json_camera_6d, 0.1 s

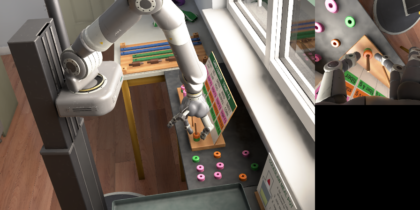R 160 111 1615, 11 82 57, -76 -30 57, 39, tips 0 -32 176, 30 117 164, 0 31 178, -30 118 162. Camera 1083, -11 -82 -56
{"arm": {"position": [0.160, 0.111, 1.615], "rotation": [-0.637, 0.493, -0.592, -0.763, -0.297, 0.574], "gripper": 0.039, "thumb": [0.000, -0.032, 0.176], "index": [0.030, 0.117, 0.164], "middle": [0.000, 0.031, 0.178], "ring": [-0.030, 0.118, 0.162]}}

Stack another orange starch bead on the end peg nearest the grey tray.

{"arm": {"position": [0.155, 0.102, 1.600], "rotation": [-0.627, 0.497, -0.600, -0.771, -0.291, 0.566], "gripper": 0.040, "thumb": [0.000, -0.032, 0.176], "index": [0.030, 0.124, 0.157], "middle": [0.000, 0.030, 0.178], "ring": [-0.030, 0.124, 0.158]}}
